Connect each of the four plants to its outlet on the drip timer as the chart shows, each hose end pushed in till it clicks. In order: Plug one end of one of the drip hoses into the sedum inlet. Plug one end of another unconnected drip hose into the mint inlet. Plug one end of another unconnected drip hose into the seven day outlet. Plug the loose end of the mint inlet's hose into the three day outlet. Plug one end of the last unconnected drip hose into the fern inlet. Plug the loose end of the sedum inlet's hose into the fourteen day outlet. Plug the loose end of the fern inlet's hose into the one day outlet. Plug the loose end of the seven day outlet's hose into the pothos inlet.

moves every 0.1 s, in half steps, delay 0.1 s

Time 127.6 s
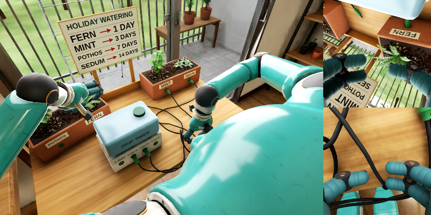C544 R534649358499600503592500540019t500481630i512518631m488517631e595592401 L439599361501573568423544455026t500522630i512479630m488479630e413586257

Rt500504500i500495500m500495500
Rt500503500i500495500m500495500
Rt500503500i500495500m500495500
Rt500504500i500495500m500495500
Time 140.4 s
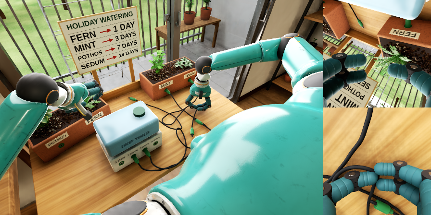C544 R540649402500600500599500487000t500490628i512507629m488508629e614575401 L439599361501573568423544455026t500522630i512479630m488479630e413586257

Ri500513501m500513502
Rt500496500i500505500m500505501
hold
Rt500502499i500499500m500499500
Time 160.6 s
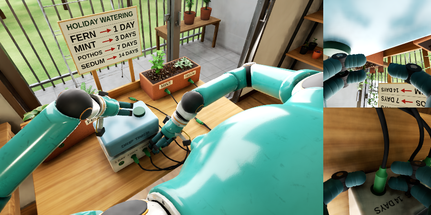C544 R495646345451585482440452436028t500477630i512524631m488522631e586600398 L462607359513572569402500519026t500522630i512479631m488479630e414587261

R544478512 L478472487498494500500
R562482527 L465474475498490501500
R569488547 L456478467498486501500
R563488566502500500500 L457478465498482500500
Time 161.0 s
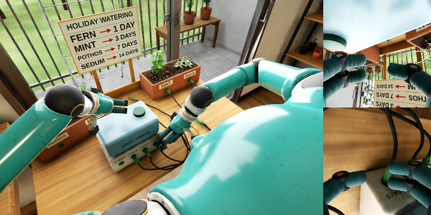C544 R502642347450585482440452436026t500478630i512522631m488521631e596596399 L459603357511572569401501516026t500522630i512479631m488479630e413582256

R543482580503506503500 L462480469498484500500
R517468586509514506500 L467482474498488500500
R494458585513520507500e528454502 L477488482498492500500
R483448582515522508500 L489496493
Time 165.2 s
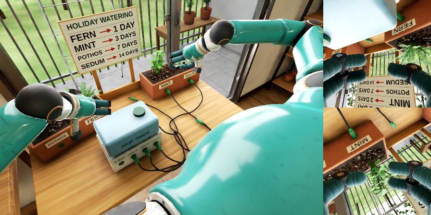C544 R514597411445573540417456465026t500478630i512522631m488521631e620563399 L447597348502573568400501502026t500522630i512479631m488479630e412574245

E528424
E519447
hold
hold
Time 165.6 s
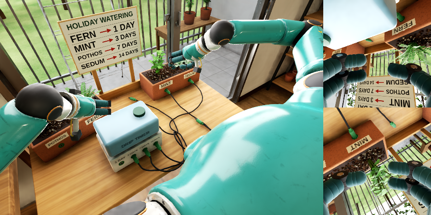C544 R514597411445573540417456465026t500478630i512522631m488521631e620563399 L447597348502573568400501502026t500522630i512479631m488479630e412574245

hold
hold
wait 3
B500497492
B501490476
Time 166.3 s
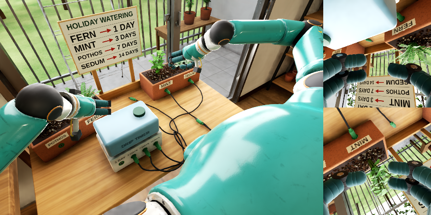C544 R514597411445573540417456465026t500478630i512522631m488521631e620563399 L447597348502573568400501502026t500522630i512479631m488479630e412574245

B502482458
B503476445
B503473438
B503473436
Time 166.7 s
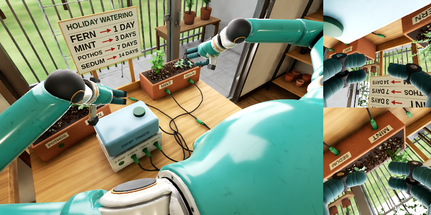C544 R534597419450573546414456475026t500478630i512522631m488521631e638563395 L461597364509573568401501513026t500522630i512479631m488479630e415574265

B503475440
B502479450
B502485465
B501493483
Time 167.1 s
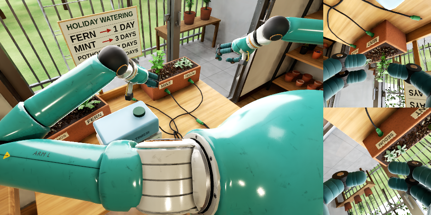C544 R565597426457573554411456489026t500478630i512522631m488521631e666563384 L484597383520573565404501529026t500522630i512479631m488479630e423574296

hold
hold
hold
hold
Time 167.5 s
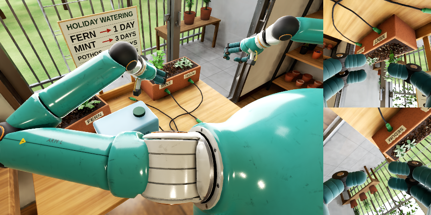C544 R574597426460573556410456493026t500478630i512522631m488521631e671563382 L490597388523573564406501533026t500522630i512479631m488479630e425574301

hold
hold
hold
L489514511493484495500
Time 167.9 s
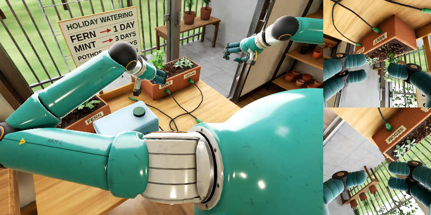C544 R574597427460573556410456493026t500478630i512522631m488521631e671563382 L491597388523573564406501533026t500522630i512479631m488479630e425574301

L479532524487468490500
L469548539482458486500
L458556548480454485500
L454562552476448484500
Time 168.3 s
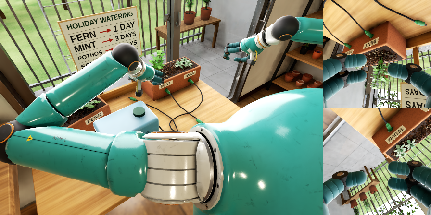C544 R574597427460573556410456493026t500478630i512522631m488521631e671563382 L486603393515577562401509513026t500522630i512479631m488479630e426578305

L451566555473444482500
L450570557468440484500
L448570556465440485500
L449570555462442486500
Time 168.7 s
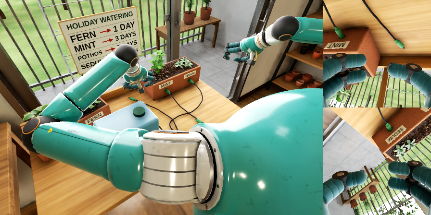C544 R574597427460573556410456493026t500478630i512522631m488521631e671563382 L475618404503587548407520470026t500522630i512479631m488479630e431586317

L450570553461444490500
L456566549462448493500
L460562544465454496500
L468554534472466499500
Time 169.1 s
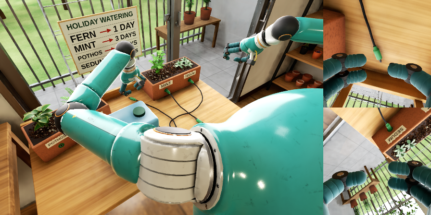C544 R574597427460573556410456493026t500478630i512522631m488521631e671563382 L464633415496598521430512430026t500522630i512479631m488479630e442589333

L479544524482476501500
L489524511491488501500
L497508503497496501500
hold
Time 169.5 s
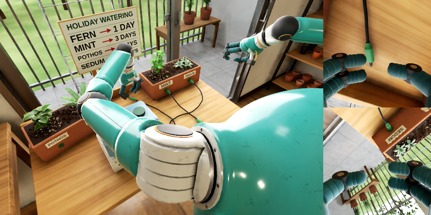C544 R574597427460573556410456493026t500478630i512522631m488521631e671563382 L459642419494600504445500416026t500522630i512479631m488479630e451590343

hold
L508530512500488500500
L513558521500476500500
L511560515500482500500
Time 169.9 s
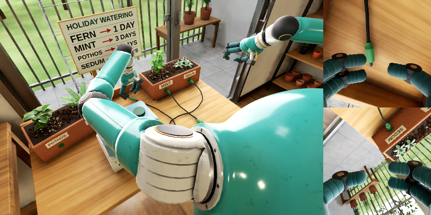C544 R574597427460573556410456493026t500478630i512522631m488521631e671563382 L459645420493600504449500414026t500522630i512479631m488479630e452591344

L503542508
L499522502
hold
hold
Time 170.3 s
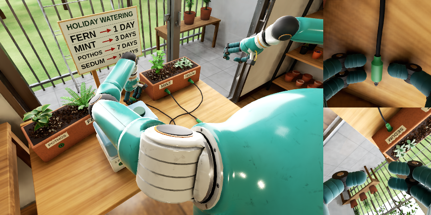C544 R574597427460573556410456493026t500478630i512522631m488521631e671563382 L461654422493600503455500410026t500522630i512479631m488479630e456595346

L500500500
Lt500496500i500504500m500504500
L500502500i500505500m500505500
L502504501t500496500i500505500
Lt500497500i500505500m500505500
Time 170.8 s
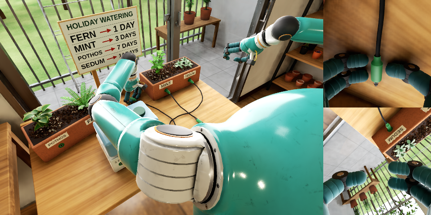C544 R574597427460573556410456493026t500478630i512522631m488521631e671563382 L460654423493600504455500411020t500519630i512482630m488482630e456595346

Lt500497500i500505500m500505500
Lt500497500i500505500m500505500
Lt500497500i500505500m500505500
Lt500501500i500502500m500502500
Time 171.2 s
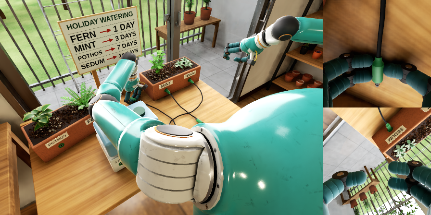C544 R574597427460573556410456493026t500478630i512522631m488521631e671563382 L461654423493600504455500411012t500516630i512487630m488487631e456595346

Lt500496497i500503498m500504498
Lt500490493i500508495m500508495
Lt500485490i500511493m500512492
Lm500511493
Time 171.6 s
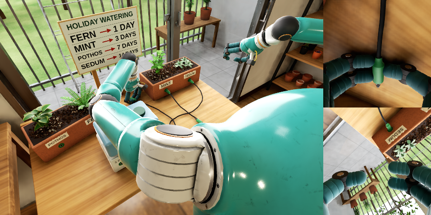C544 R574597427460573556410456493026t500478630i512522631m488521631e671563382 L461655423493600503455500411009t500515628i512489629m488489630e456595346

Lt500487493i500511495m500511494
L501496498t500491496i500508497m500508496
L505476493502500501500
L510452487506502502500i500509496
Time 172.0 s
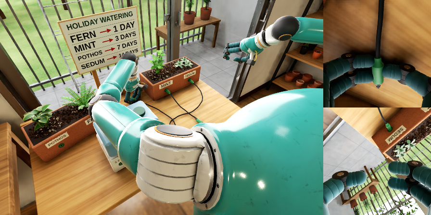C544 R574597427460573556410456493026t500478630i512522631m488521631e671563382 L461654422493600504455500411008t500514628i512489630m488489630e456595346

L517428481512506507500
L521416476518508510500
L527414472522510514500t500490495m500509496
L530418469526512515500t500488494i500511494m500510495
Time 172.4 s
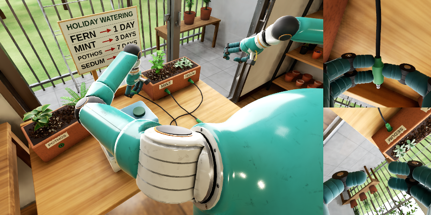C544 R574597427460573556410456493026t500478630i512522631m488521631e671563382 L465638418487598515451507413008t500514628i512489630m488489630e449592341

L536422470528514516500t500487493i500512494m500512494
L541424469530514517500t500486492i500513493m500512493
L549428466530514512500
L554432464525516508500
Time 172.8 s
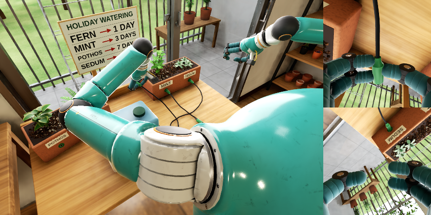C544 R574597427460573556410456493026t500478630i512522631m488521631e671563382 L473621412478590538441519422007t500514628i512489630m488490630e442589334

L559436462522518505500
L566438461519520501500
L571444460512520496500t500488494i500511494m500511494
L576448463507522494500t500487492i500512492m500512493e504466517
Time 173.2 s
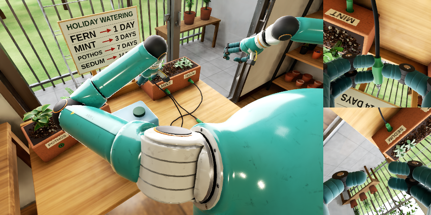C544 R574597427460573556410456493026t500478630i512522631m488521631e671563382 L487607404482582555430529434007t500514628i512489630m488490630e440586332

L579456461502522494500e506454522
L582464460499524493500e511452526
L583474461490524492500t500488493i500511494m500511494e517458533
L584476466486526492500t500487493e527470539
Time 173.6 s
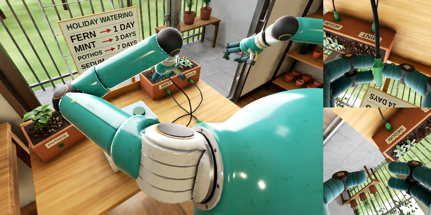C544 R574597427460573556410456493026t500478630i512522631m488521631e671563382 L505598396496582558422533448007t500514628i512489629m488490630e441578337

L586480466484528491500i500512493m500512493e531470539
L583486467482526490500t500488494i500511494m500511494e529468534
L570492473484522491500t500490495i500509495m500509495e529480529
L554494479488518493500t500491495
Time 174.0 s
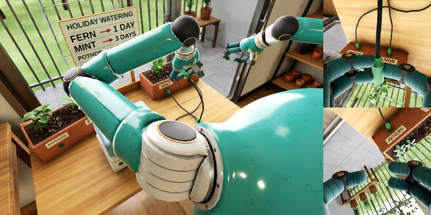C544 R574597427460573556410456493026t500478630i512522631m488521631e671563382 L523594389511587547415533459007t500514629i512489630m488490630e448570345

L529498488492510494500m500508495
L510498496497504497500
hold
hold
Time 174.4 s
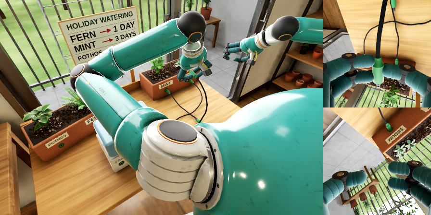C544 R574597427460573556410456493026t500478630i512522631m488521631e671563382 L529594387517589542413534463008t500514629i512489630m488490630e451570349

B500501501
B497503510
B492508526
B487513543
L495498496 B484517555
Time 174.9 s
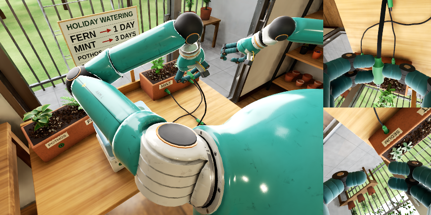C544 R568597426458573554411456490026t500478630i512522631m488521631e666563384 L525594384515589542415533460008t500514629i512489630m488490630e448570343

B481519562
B481519564
B482517559
B485514549
